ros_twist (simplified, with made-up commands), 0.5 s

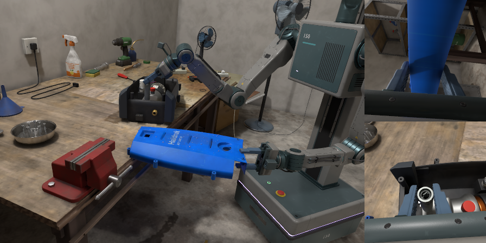R 788 -313 761, 69 -34 -64, -43 -90 1, 25. L 572 161 606, 97 -21 7, 6 -2 -100, 51. Camera 1095 790 1087, -37 -83 -41, -92 38 8

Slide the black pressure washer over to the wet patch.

right_twist: {linear: {x: -0.058, y: 0.087, z: 0.000}, angular: {x: 0.00, y: -0.01, z: 0.25}}
right_gripper: {position: 0.000}
left_twist: {linear: {x: 0.000, y: 0.000, z: 0.000}, angular: {x: 0.00, y: 0.00, z: 0.00}}
left_gripper: {position: 0.041}
